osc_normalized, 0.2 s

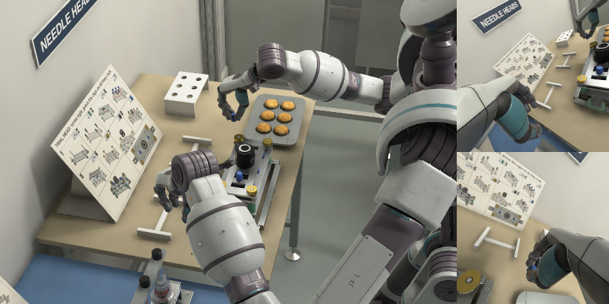R 610 -323 125, 2 -1 -100, 97 -22 2, 7, tips 22 43 153, 33 68 154, 9 73 154. L 588 203 205, 0 0 -100, -84 54 0, 38, tips 21 -29 153, 34 -87 154, 9 -87 154. Base. Camera 92 1259 1349, 25 -73 -64, -95 -30 -3

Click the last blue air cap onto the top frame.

[-0.113, 0.168, 0.176, -0.010, 0.007, 0.178, 1.00, 0.000, 0.013, -0.006, 0.000, 0.000, 0.000, 0.000, -0.007, -0.006, 0.000, 0.000, 0.000, 0.000, 0.000, 0.000, 0.36, 0.000, 0.000, 0.000, 0.000, 0.000, 0.000, 0.000, 0.000, 0.000, 0.000, 0.000, 0.000]
